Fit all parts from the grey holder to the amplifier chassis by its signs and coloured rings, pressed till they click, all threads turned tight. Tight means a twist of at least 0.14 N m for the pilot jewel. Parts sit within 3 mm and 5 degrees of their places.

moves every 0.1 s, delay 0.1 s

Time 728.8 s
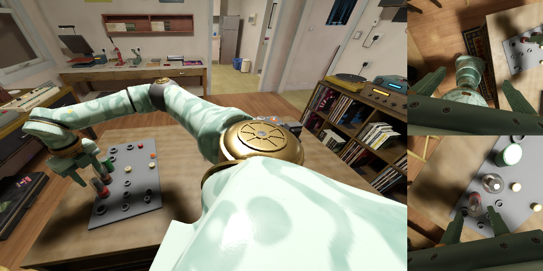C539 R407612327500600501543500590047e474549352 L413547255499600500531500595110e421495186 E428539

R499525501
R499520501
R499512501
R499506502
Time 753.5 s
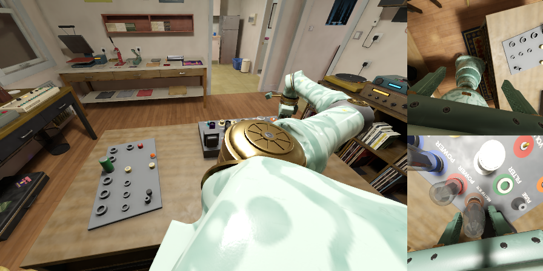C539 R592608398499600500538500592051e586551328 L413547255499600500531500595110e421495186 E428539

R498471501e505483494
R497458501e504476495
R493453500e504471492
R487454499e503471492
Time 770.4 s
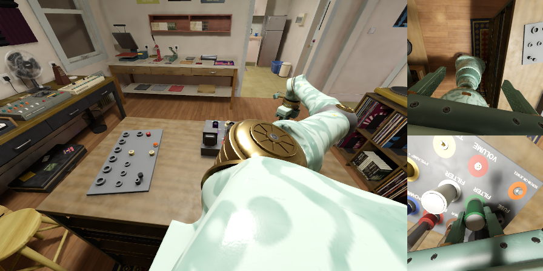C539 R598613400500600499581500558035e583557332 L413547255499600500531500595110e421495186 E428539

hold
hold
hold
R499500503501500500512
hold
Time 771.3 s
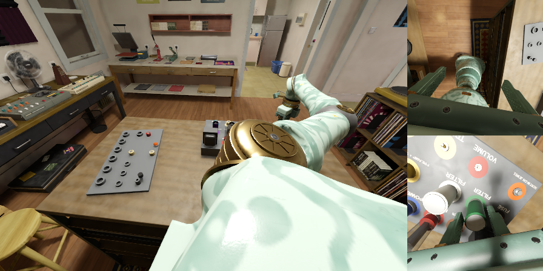C539 R597612400500600500581500558047e583557331 L413547255499600500531500595110e421495186 E428539

R496473500
R491462499
R481460496499502500500
R468466493499504501500e509486486
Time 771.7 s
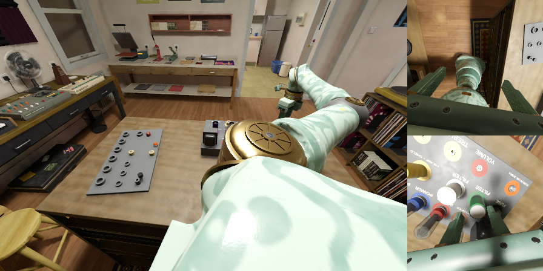C539 R595598399500600500581499558047e585547329 L413547255499600500531500595110e421495186 E428539

R458479490500506501500
R452492487500508500500
R449500486499508500500
R448503486499509501500e503512493
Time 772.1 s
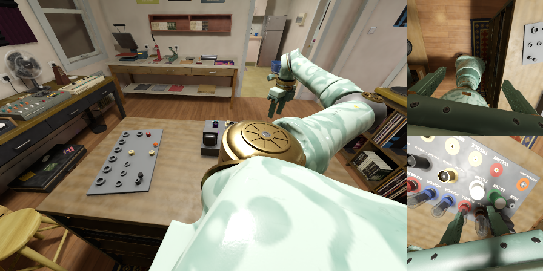C539 R579590395501600501586499551047e587547326 L413547255499600500531500595110e421495186 E428539

R448503485499510501500e500516498
R448503485499510501500e500509499
R448504485500510500500e498503503
R448504485500510500500
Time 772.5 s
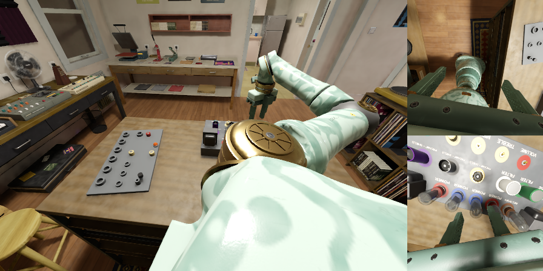C539 R553591387501600501593499536047e586552327 L413548255499600500531500595110e421496186 E428539

R448504485499511501500e492504512
R448503485499511501500
R449503484500511501500e488503516
R449503484500512501500e485502519
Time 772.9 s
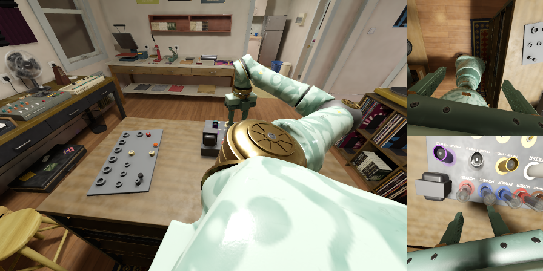C539 R531592379501600501598499521047e581554335 L412548255499600500531500595110e421496186 E428539

R448504484499512501486e481504523
R448504484499511501500e476507524
R449504484500511501500e472509525
R449504484500512501500
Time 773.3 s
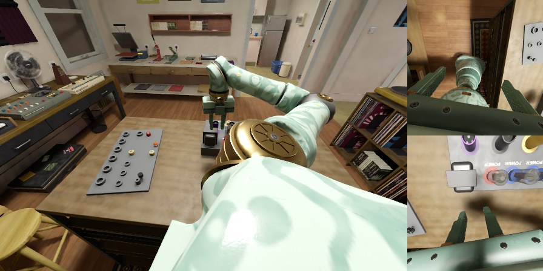C539 R512592373501600500600499505033e574554343 L413547255499600500531500595110e421495186 E428539

R449505483500512500500
R449506483500511500500
R449506484500510501500
R450507483499510501500
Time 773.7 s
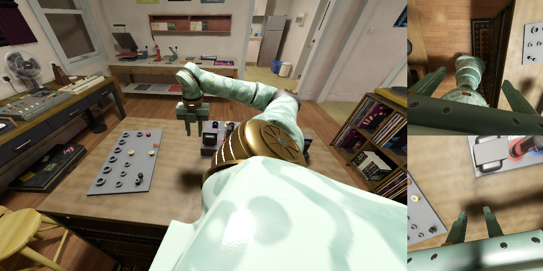C539 R489595365501600501599499488033e558555355 L413548255499600500531500595110e421496186 E428539

R450509483499510501500
R450511483500510501500
R450513483500509501500
R451516483500508501500
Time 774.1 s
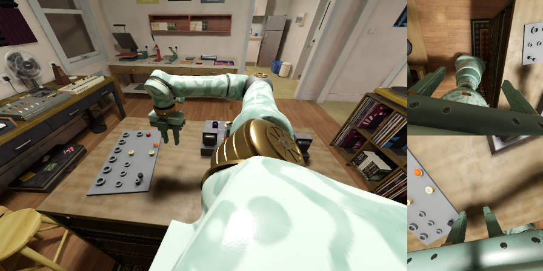C539 R465599355501600500596499471033e533543365 L413548255499600500531500595110e421495186 E428539

R452520483499508501500
R454524483499507502500
R458529485500506502500
R466535488500504501500
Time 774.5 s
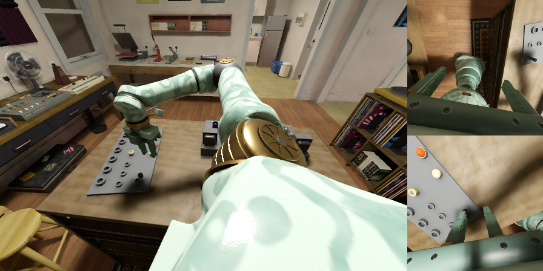C539 R447606348501600500592499461033e515537366 L413548255499600500531500595110e421495186 E428539

R476535492499503501500
R487531497
R494523500
R497512502
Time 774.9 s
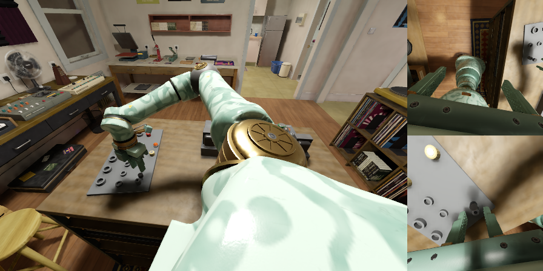C539 R437621344501600500590499456033e500542365 L413548255499600500531500595110e421495186 E428539

R498505502
hold
hold
hold
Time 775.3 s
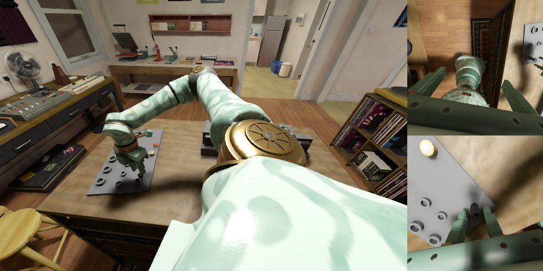C539 R436623344500600500590500457033e500542365 L413548255499600500531500595110e421496186 E428539

R498508501
R498514501
R498515501
R499513502
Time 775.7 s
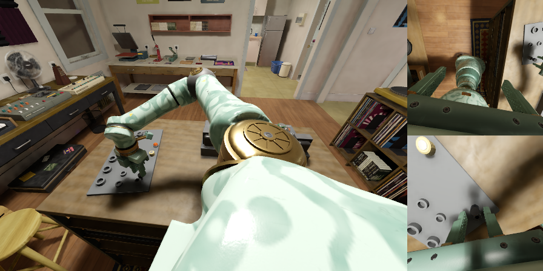C539 R436627344500600500590500456033e499544364 L413548255499600500531500595110e421495186 E428539

R499509502
R499505501
hold
hold
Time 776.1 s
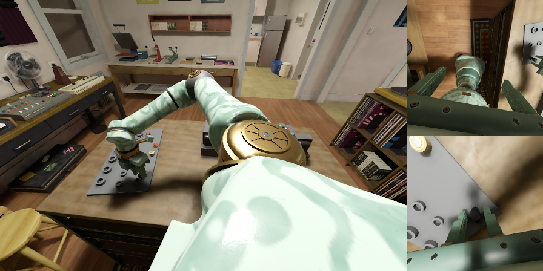C539 R436629344500600500590500457033e498545364 L413548255499600500531500595110e421496186 E428539

R499501502500500500467
hold
hold
hold
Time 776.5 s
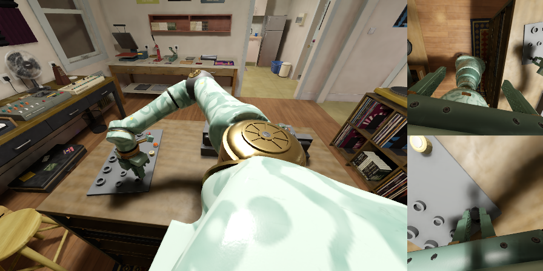C539 R436629344500600500590500457018e498545364 L413548255499600500531500595110e421495186 E428539

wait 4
R499501500
hold
hold
hold
R500490501
R501478502
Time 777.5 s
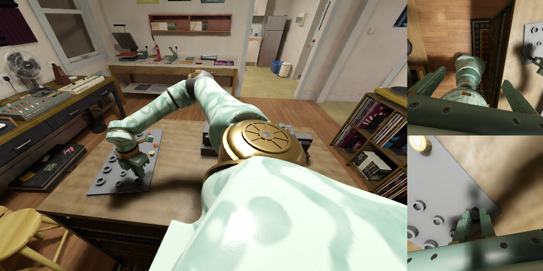C539 R436629344500600500590500457018e499544364 L413548255499600500531500595110e421496186 E428539

R510469506
R521464511
R532467515
R540473518
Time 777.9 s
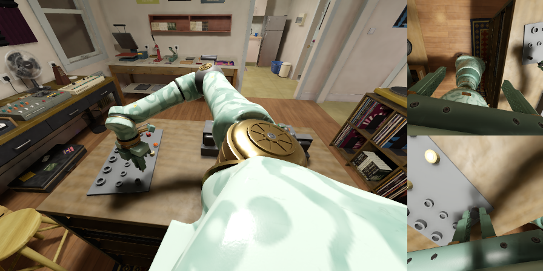C539 R441616346499600500590501457018e507540366 L413548255499600501531500595110e421496186 E428539

R545479519
R546482520
R547484520
R547485520e551524486
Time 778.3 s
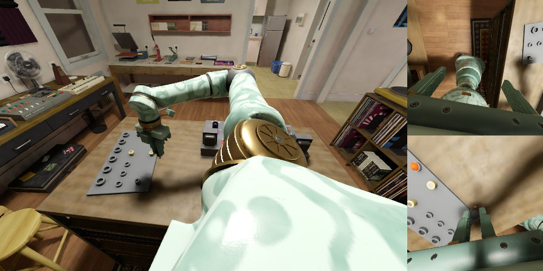C539 R460605353499600500590501457018e531543366 L413548255499600501531500595110e421496186 E428539

R548486520
R548488519
R549489519500501498500
R549489519
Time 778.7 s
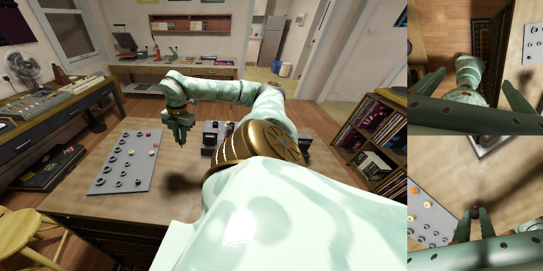C539 R484597362499600500590501456018e557555356 L413548255499600501531500595110e421495186 E428539

R550490519
R550491518
R550491518
R550491518
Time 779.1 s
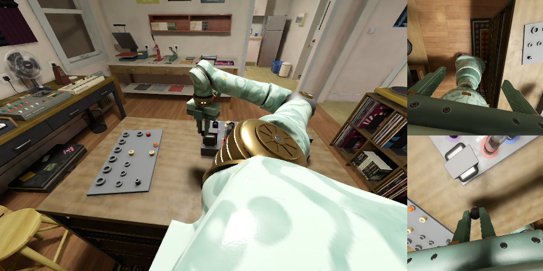C539 R503593368499600500590500456018e569555347 L413548255499600501531500595110e421495186 E428539

R550491519
R550491519
R551492518
R551493517
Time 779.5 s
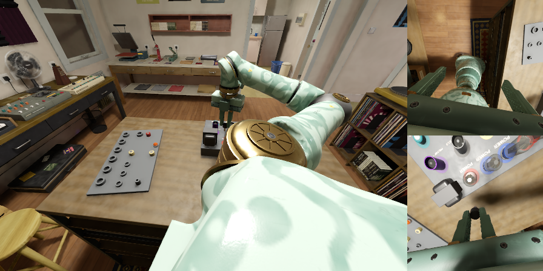C539 R529587376500600500590500456018e583549332 L413548255499600501531500595110e421495186 E428539

R551493516500501500500
R551494517e513490477
R551495516e511491479
R551496516e509489482
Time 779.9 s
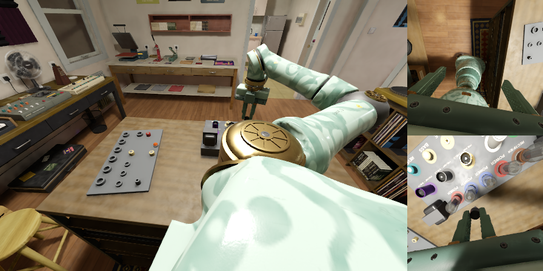C539 R549584381499600500589501455018e588545325 L413548255499600501531500595110e421495186 E428539

R551498515e507489485
R552500515e505490488
R552502515e503492492
R552504514e502493495
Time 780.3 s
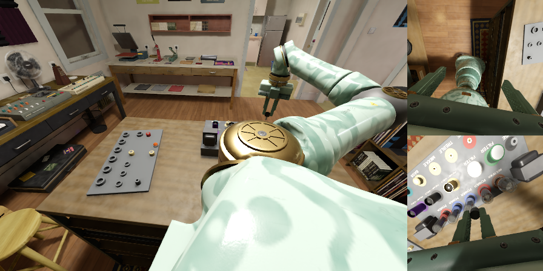C539 R574583388499600500589501455018e590540321 L413548255499600501531500595110e421495186 E428539

R551507514e500495500
R551511514e498499503
R549517513e497504507
R546523512
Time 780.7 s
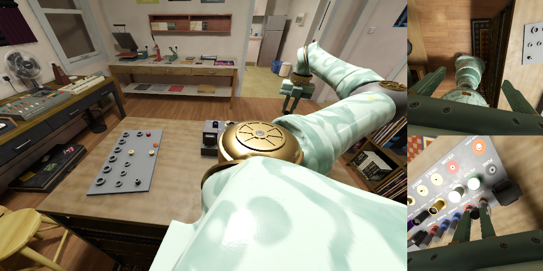C539 R597586392499600500589501455018e588539325 L413547255499600501531500595110e421495186 E428539

R538532511
R528538509
R516535506
R507528504
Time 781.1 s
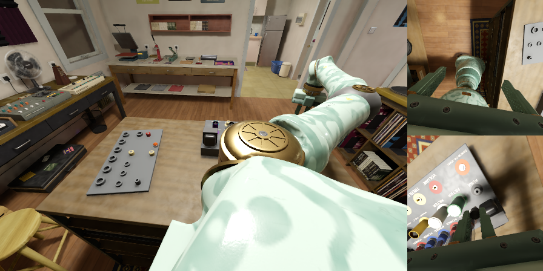C539 R612600395499600500589501455018e584546331 L413547255499600501531500595110e421495186 E428539

R503517503500501499500
R501508503
hold
hold
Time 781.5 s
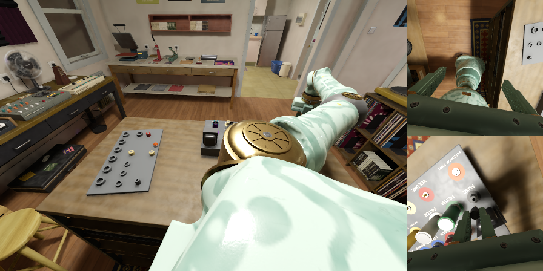C539 R614606395500600500589500454018e584549332 L413547255499600501531500595110e421495186 E428539

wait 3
R500502503
hold
R500501503
hold
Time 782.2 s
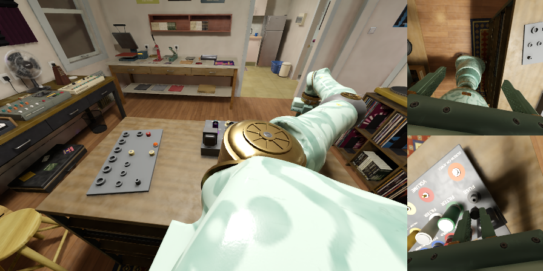C539 R613606396500600500589500454018e583549332 L413547255499600500531500595110e421495186 E428539

hold
R502507506
R504512509
R503513508
R501512505
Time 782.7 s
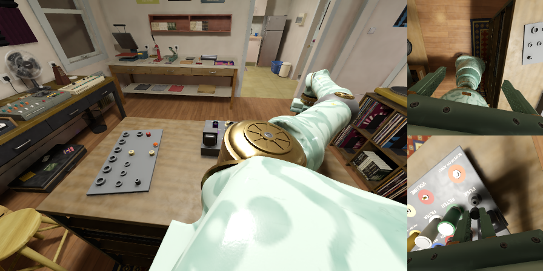C539 R614608397499600500589500454018e581550335 L413547255499600501531500595110e421495186 E428539

R501509503
R501506502
R501506503
R501505503
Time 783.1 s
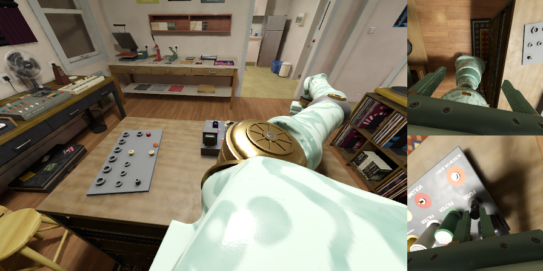C539 R614612398500600500589500454018e580552337 L413547255499600501531500595110e421495186 E428539

R500503503
R500502502
hold
hold
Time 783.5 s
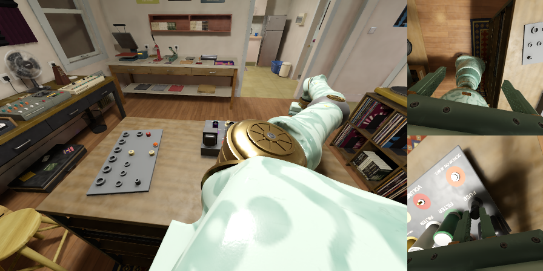C539 R614613398500600500589500454018e580553336 L413547255499600500531500595110e421495186 E428539

R501506503
R500510502
R500511502
R501511503
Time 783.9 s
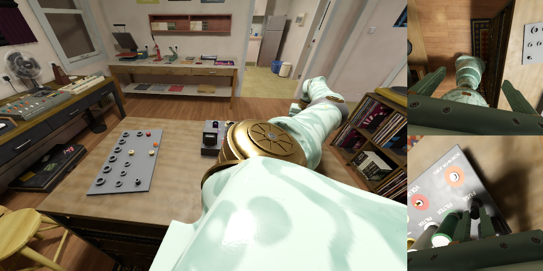C539 R614615397500600500589500454018e580554336 L413547255499600500531500595110e421495186 E428539

R501511503
R500513503
R501517503
R501520503
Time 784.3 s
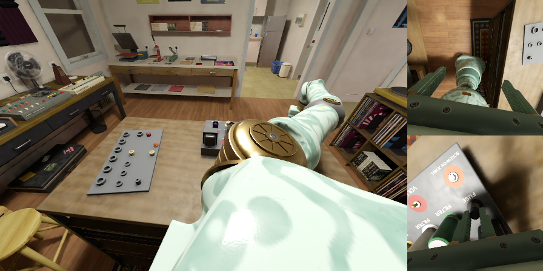C539 R615617399501600501589500455018e579555339 L413548255499600501531499595110e421495187 E428539

R501520502
hold
R502505506499500500500
hold
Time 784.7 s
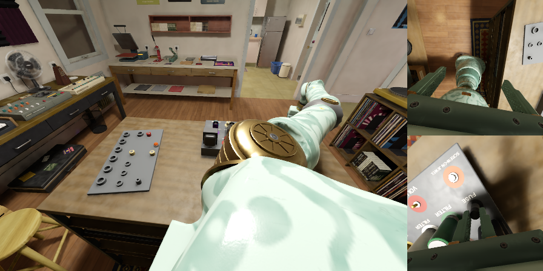C539 R615617399500600501589500454018e579555339 L413548256500600501531499595110e421496187 E428539

hold
R502505506
L500501504
R502504506
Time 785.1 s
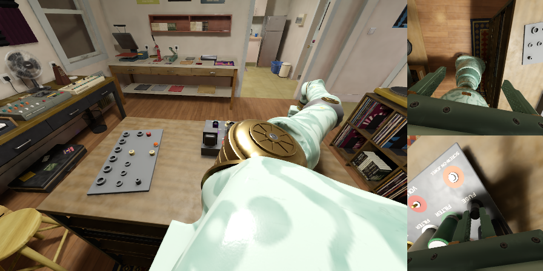C539 R615617398500600500589500454018e578555339 L413547255499600501531500595110e421495187 E428539

R502504505
R501503504
hold
R501502503
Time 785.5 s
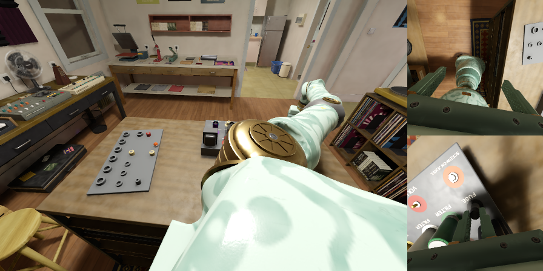C539 R614617398500600500589500454018e579555337 L413548255499600501531500595110e421495186 E428539

R501504503
R501506504
R501505504
R501503504
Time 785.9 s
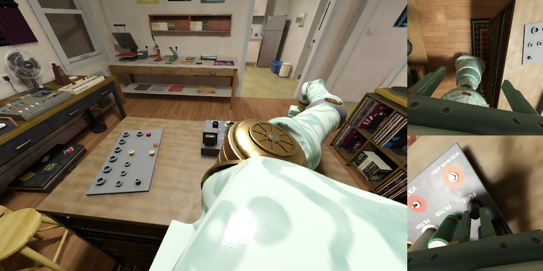C539 R615617398500600501589500455018e579555337 L413548255499600501531500595110e421495186 E428539

R501502504
hold
hold
R501501504500500500513
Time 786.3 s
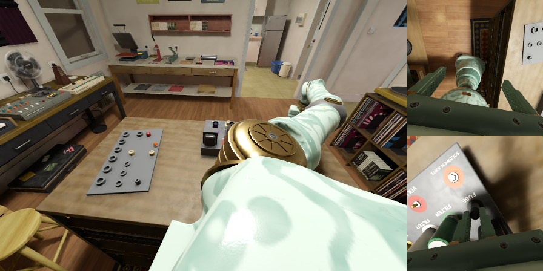C539 R614617398500600500589500455018e579555337 L413548255499600501531500595110e421495186 E428539

hold
hold
hold
R501499502
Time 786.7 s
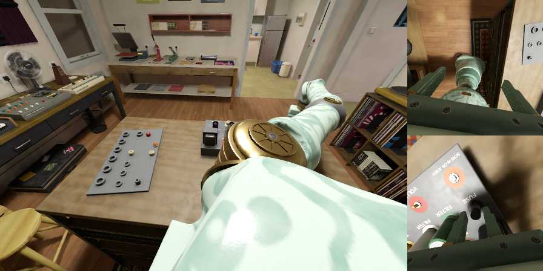C539 R614617398500600501589500455031e579554337 L413548255499600500531500595110e421495186 E428539

R500490502
R497477502
R490464501
R482457500
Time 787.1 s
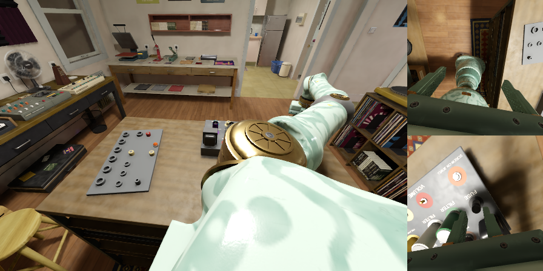C539 R612606398500600501589500454031e582548334 L413548255499600500531500595110e421495186 E428539

R471459499e516477477
R462465498e514482478
R455473497e511485480
R449481496e508490484
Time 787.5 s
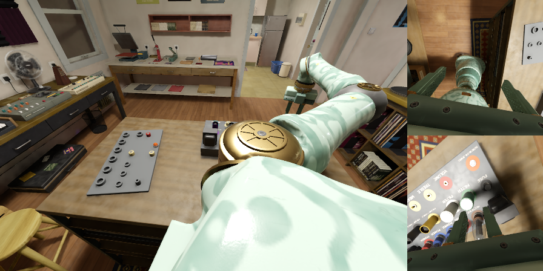C539 R597590396501600501589500455031e587540327 L413548255499600500531500595110e421496186 E428539

R446487495499499501500e506495488
R445492495e504499492
R445497496e501502498
R444500496e499504502
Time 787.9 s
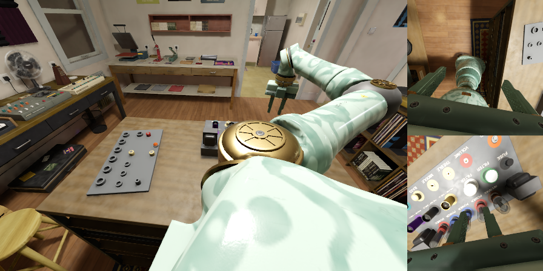C539 R573585394501600501589500455031e587539326 L413548255499600500531500595110e421495186 E428539

R443502496e497506506
R443504496e494508511
R444506496e493509512
R444508496e491509514
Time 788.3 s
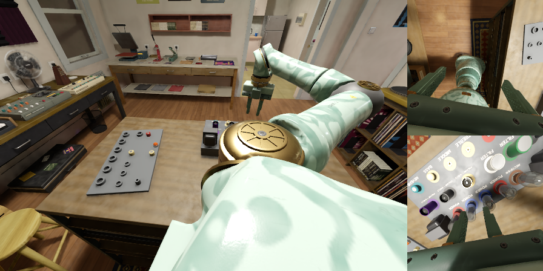C539 R549586391501600501589500455031e584542332 L413547255499600500531500595110e421495186 E428539

R444509496500499500500e488509517
R445510496500499500507e484509520
R445510496e481508522
R445511496e478509523
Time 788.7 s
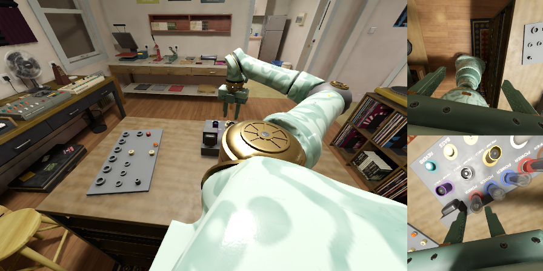C539 R525590389501600501590499456038e576546342 L413547255499600500531500595110e421495186 E428539

R445512495
R446512495
R446512496
R446513496500499501500
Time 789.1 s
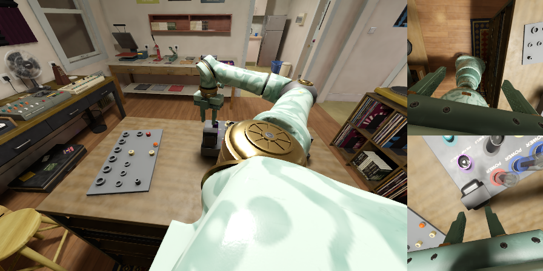C539 R501595386501600501590499456038e562548353 L413547255499600500531500595110e421495186 E428539

R446515496
R446515496
R446516496
R447518496
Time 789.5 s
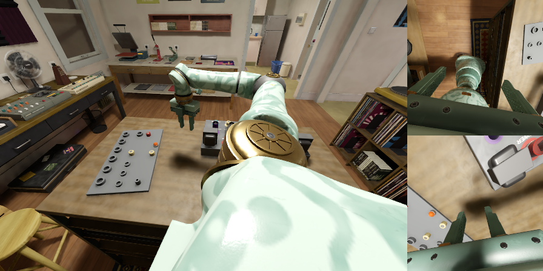C539 R477601384501600501590500457038e544546362 L413547255499600500531500595110e421495186 E428539

R448519496
R448521497500499500500
R449524497e451495506
R451527497e452497502
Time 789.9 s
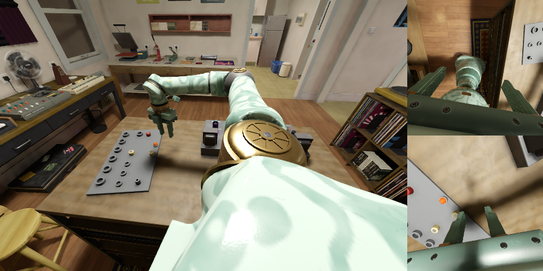C539 R454610381502600500590499457038e522544367 L413548255499600500531500595110e421495186 E428539

R456531498e458503498
R464535498e464507496
R477533499
R488527501500500501500
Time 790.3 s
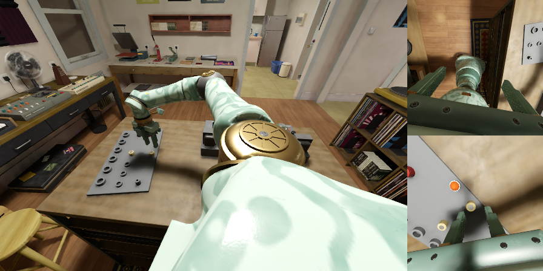C539 R439623380501600501590499457038e504547365 L413548255499600500531500595110e421496186 E428539

R495517503
R499508503
hold
R499502502
